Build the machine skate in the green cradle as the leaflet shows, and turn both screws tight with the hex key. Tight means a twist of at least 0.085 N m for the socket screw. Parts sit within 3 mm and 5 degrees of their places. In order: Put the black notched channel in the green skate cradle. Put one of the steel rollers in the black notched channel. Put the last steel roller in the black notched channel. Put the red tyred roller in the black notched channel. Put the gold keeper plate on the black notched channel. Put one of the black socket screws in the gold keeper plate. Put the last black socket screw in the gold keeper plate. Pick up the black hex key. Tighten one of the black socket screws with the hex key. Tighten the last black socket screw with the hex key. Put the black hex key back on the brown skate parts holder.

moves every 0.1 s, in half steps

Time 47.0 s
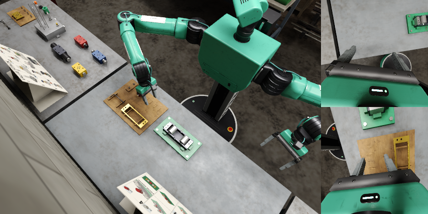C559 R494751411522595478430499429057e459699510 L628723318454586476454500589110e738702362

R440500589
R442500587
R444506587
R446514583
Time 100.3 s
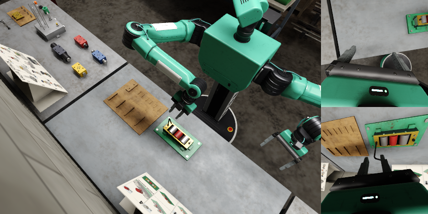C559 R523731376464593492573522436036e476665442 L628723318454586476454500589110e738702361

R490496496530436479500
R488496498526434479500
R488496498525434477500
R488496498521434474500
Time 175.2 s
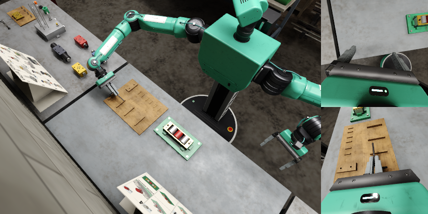C559 R445761425558557442430500429005e467712530 L628723318454586476454500589110e738701362

R496524506
R500508502
hold
hold
hold
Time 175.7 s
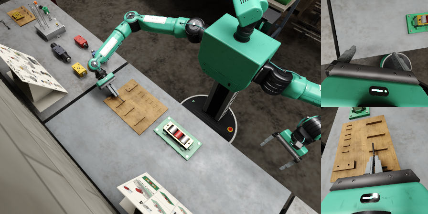C559 R444764425558558442430499429005e467713529 L628723318454586476454500589110e738701362

hold
R502496500
hold
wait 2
R502506500
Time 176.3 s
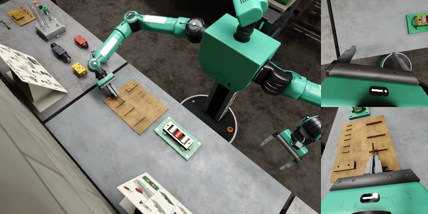C559 R444764425558558442430499429005e467713529 L628723318454586476454500589110e738701362

R502514502
R502518502
R500516502
R502510500
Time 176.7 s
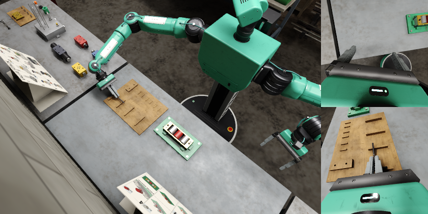C559 R444767425558558442430499429005e467714529 L628723318454586476454500589110e738701362

R502502500500500502514
hold
hold
hold
R502498502
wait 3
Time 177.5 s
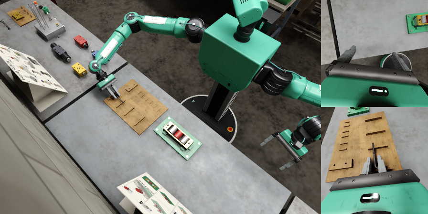C559 R444768425557558442430499429019e467714529 L628723318454586476454500589110e738701362

R490488512
R479476524
R477466530502502500500
R481458528506504502500
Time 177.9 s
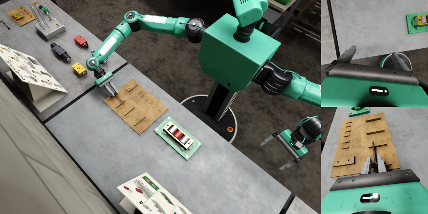C559 R441764429557558442429499429019e467713531 L628723318454586476454500589110e738701362

R494448520514510508500
R512440510520514512500
R528432503524516515500
R534428497524518515500
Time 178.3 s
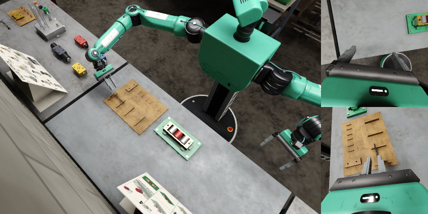C559 R442752432547570446423502436019e469706537 L628723318454586476454500589110e738701362

R536428495522520514500
R536432495522520514500
R534432497522520516500
R534436497520520516500
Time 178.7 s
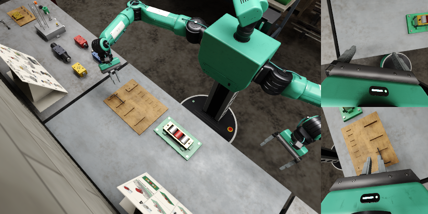C559 R449737430530583453414502449019e471701540 L628723318454586476454500589110e738701361

R528448497516516512500
R520462498512512508500
R510478500506506504500
hold
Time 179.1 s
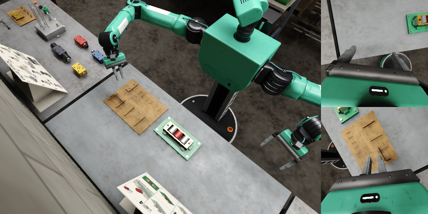C559 R454729430520589458410499457019e470699539 L628723318454586476454500589110e738701361

R502498502500500500500
hold
hold
hold
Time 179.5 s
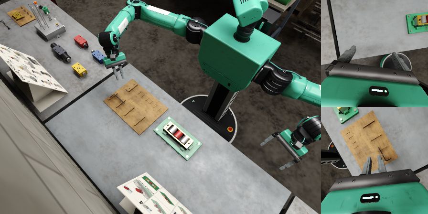C559 R454729430519589458410499457019e470699539 L628723318454586476454500589110e738701361

hold
hold
hold
hold
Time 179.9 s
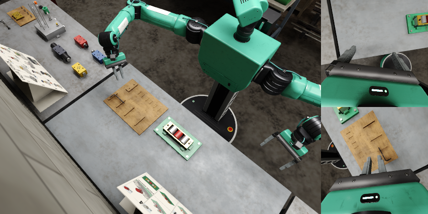C559 R454729430520589458410500457019e470699539 L628723318454586476454500589110e738701361

done
